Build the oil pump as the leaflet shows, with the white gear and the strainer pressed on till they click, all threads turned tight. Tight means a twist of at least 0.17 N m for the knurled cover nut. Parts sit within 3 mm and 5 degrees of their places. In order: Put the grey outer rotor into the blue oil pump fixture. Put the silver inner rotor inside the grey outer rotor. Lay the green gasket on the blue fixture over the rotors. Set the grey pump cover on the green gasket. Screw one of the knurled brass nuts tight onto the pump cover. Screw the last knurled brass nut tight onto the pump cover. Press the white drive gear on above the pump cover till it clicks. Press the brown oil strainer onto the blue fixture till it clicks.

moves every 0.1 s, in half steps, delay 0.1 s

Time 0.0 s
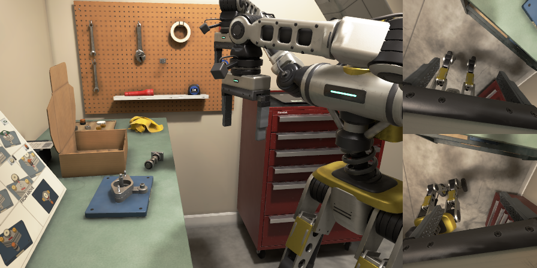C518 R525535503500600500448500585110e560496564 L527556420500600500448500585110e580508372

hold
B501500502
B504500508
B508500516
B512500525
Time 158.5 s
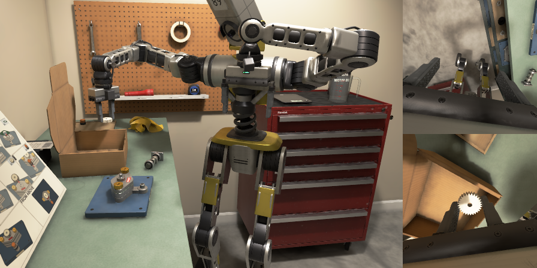C518 R410587547500600500560500580042e432525615 L534556460500600500407500537110e606512462

R542506400
R540506399
R540506399500502500500
R540504399
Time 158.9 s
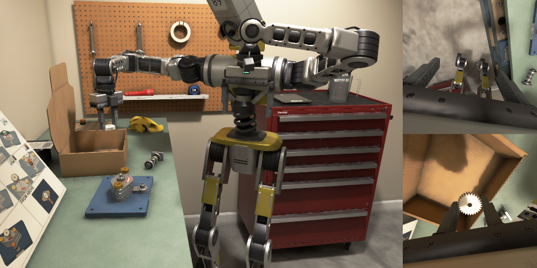C518 R419588525500600500561500579042e421536597 L534556460500600500407500537110e606512462

R540504399e485546391
R541506397e496538386
R541504397
R543506398
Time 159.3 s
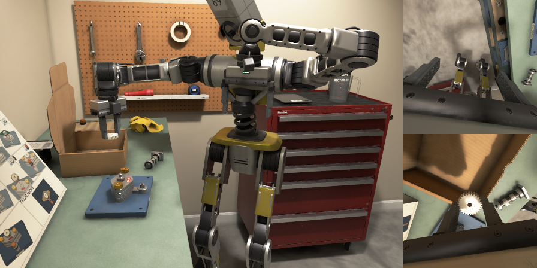C518 R427589503500600500561500579042e417547573 L534556460500600500407500537110e606512462

R542506400499502502500
R542506400
R543504398e534500400
R542506400498500499500e537486407
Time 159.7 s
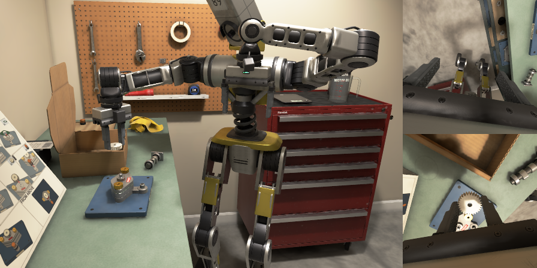C518 R436590482500600501562500578042e422553550 L534556460500600500407500537110e606512462

R538506405
R534510414
R525522439
R513536467
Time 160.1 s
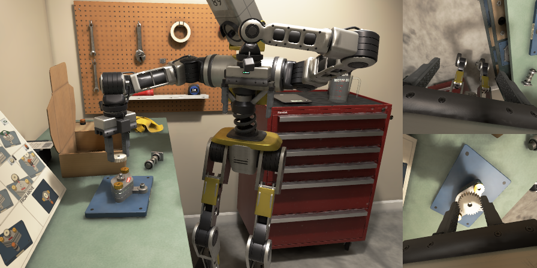C518 R444591461500600501562499578042e430550531 L534556460500600500407500537110e606512462

R503534488
R499524497
hold
R499504502
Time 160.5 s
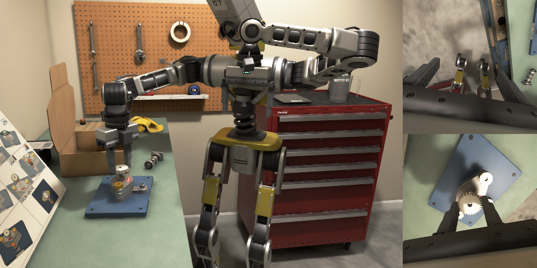C518 R446598457500600500562500578042e433553527 L534556460500600500407500537110e606512462

hold
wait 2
R500506500
R500512500500502500490
R500516500
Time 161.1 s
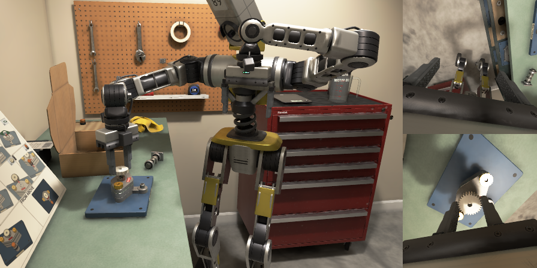C518 R446599457500600500562500578042e433553528 L534556460500600500407500537110e606512462

R500516500
R500520500
R500522500
R500530500
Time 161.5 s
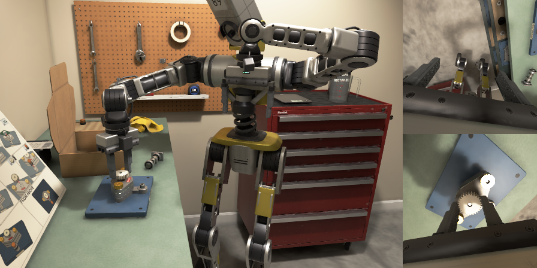C518 R446601457500600500563500578042e433554528 L534556460500600500407500537110e606512462

R500540500
R499550502
R499556502
R499554502
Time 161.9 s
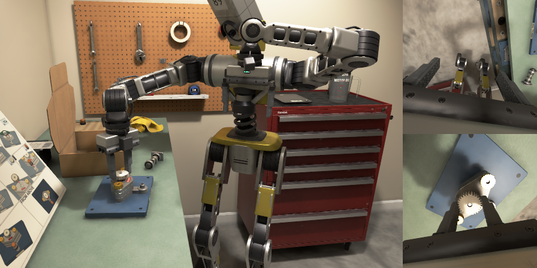C518 R446602457500600498563501578043e434555528 L535556461500600500407500537110e606512462

hold
hold
hold
R499526502
R499510502
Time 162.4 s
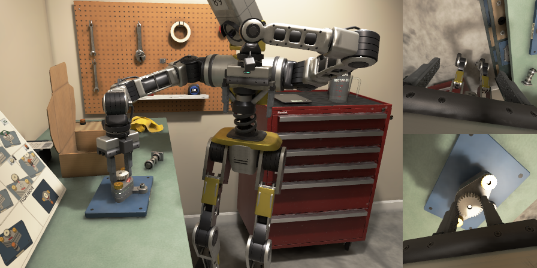C518 R446604457500600498563501578042e434555528 L535556461500600500407500537110e606512462

R499500502
R499494502
R499492502
hold
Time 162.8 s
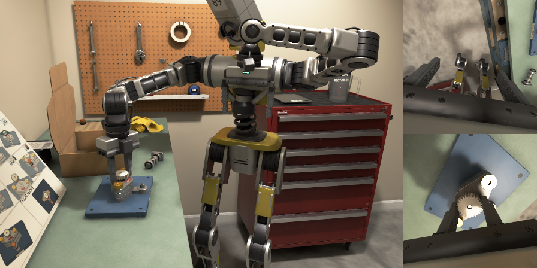C518 R446604457500600499563501578042e433555528 L534556460500600500407500537110e606512462

hold
R499492502502498501510
R499492502502498501509
R500496500503500499500
hold
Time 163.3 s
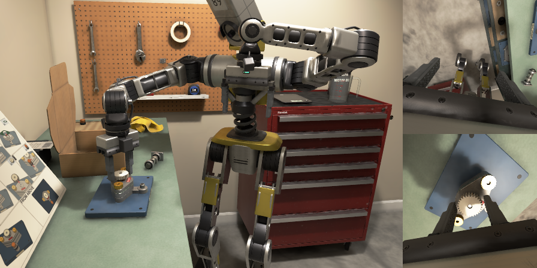C518 R445603457500600499562501578052e433555528 L534556460500600500407500537110e605512462

hold
hold
R501476503
R499454509500502500500
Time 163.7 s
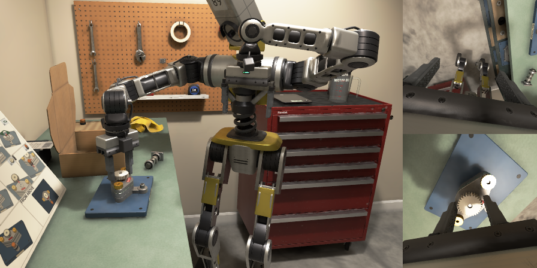C518 R446603457500600500563500578051e434555528 L534556460500600500407500537110e606512462

R490452529496512499500
R480464554493524500500
R471478575492532497500
R470488583492536497500
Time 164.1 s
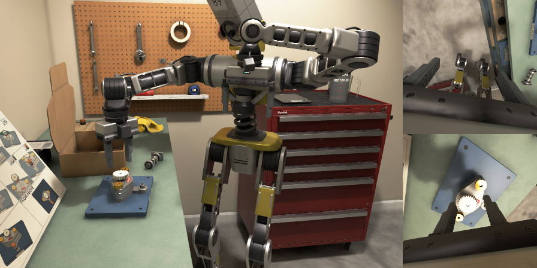C518 R444594463500600497569502572051e429552534 L534556460500600500407500537110e606512462

R467492587492536497500
R469494588491536499500
R468494590491536499500
R469494588492538497500
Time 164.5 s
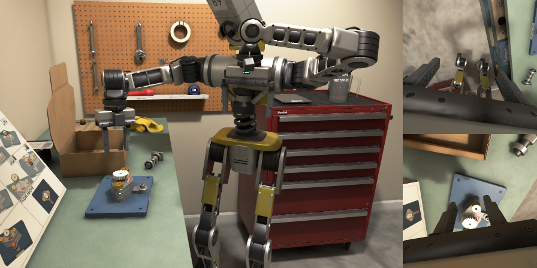C518 R437591481500600491586505551051e420552555 L534556460500600500407500537110e606512462

R467492587491538496500
R467494587492536497500
R466494588492536497500
R467494587492536497500
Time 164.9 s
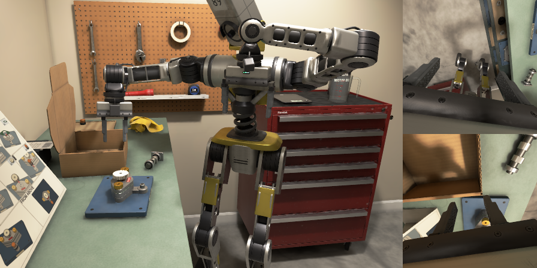C518 R430590500498599484597506525051e417546579 L534556460500600500407500537110e606512462

R467492587491536499500
R465492587491536499500
R464492589489536498500
R463492586491536496500
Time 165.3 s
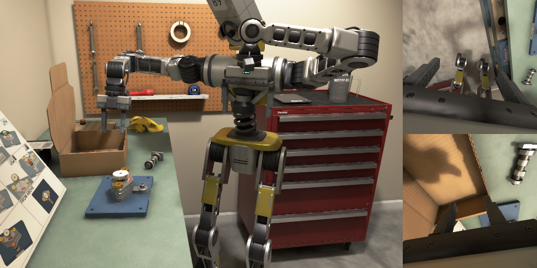C518 R424588519494597478600506498051e424533603 L534556460500600500407500537110e606512462

R463494586492538497500e565452583
R460494587491538499500e569464573
R459494586491536499500
R455494583491536499500
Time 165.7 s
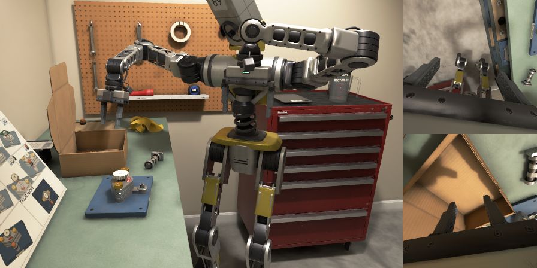C518 R416587537489596474596503471051e438522621 L534556460500600500407500537110e606512462

R452496584494538498500
R451496585497538498500
R451498585500538500500
R450498584502536501500e537492520
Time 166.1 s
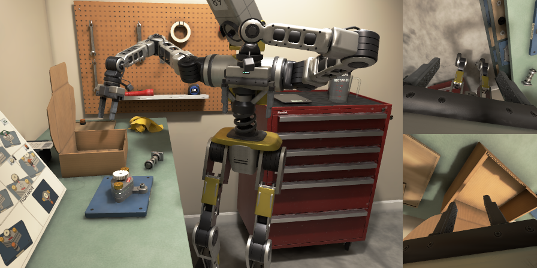C518 R406586556483595472584500446051e451517631 L534556460500600500407500537110e606512462

R447498585500538500500e533500520
R445498584500538500500
R444500583502538501500
R442500581502538501500
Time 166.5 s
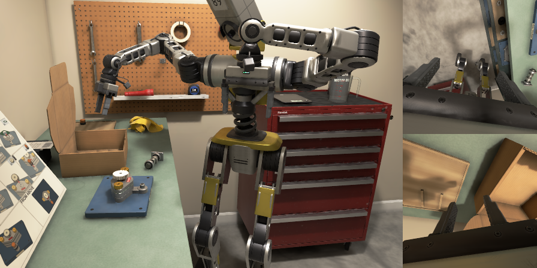C518 R395585574476594478566499425051e458516635 L534556460500600500407500537110e606512462

R441500583500538500500
R442500581500538500500
R440500580502538501500e491504496
R440500580502538501500e486510495
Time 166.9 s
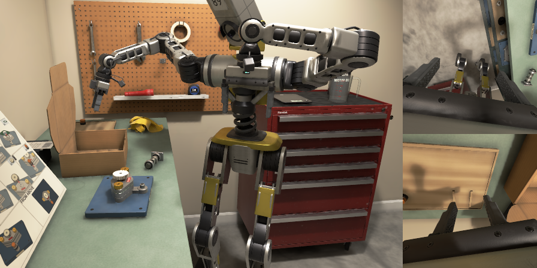C518 R383586592471595486542499409051e459515635 L534556460500600500407500537110e606512462

R442500581500538500500
R443502580500538500500
R444506578502538501500
R445514577502538501500
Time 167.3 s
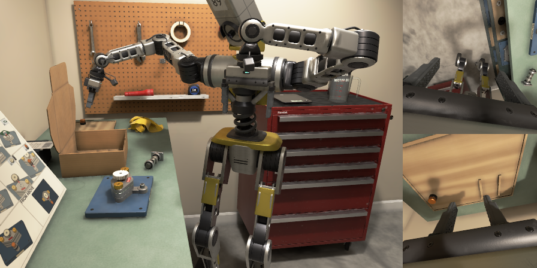C518 R371586609468595495515499401051e455517634 L534556460500600500407500537110e606512462

R443526580500538500500
R441536583500536500500
R443546580502536501500
R448554573502534501500
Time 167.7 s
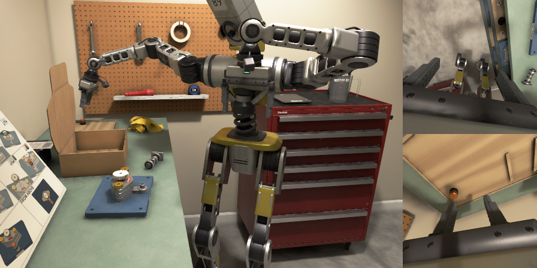C518 R359591626468595503487499401051e446522629 L534556460500600500407500537110e606512462

R461558553502526501500
R476560532502514501500
R490554515502506501500
R497544505
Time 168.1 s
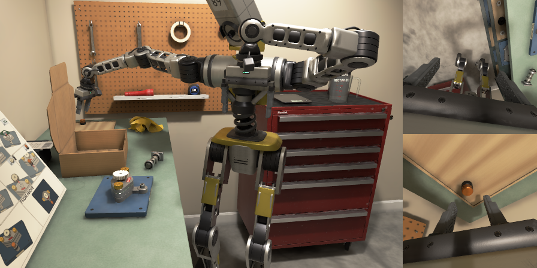C518 R351603638469595510469500405051e436532622 L534556460500600500407500537110e606512462

R500526500
hold
hold
hold
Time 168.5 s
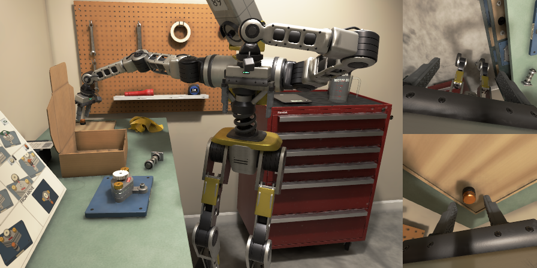C518 R350609639469595511468500405051e435535621 L534556460500600500407500537110e606512462

hold
R500500500500508500496e499506502
R500502500500516500493
R500502500500520500500
R499502502500522500497
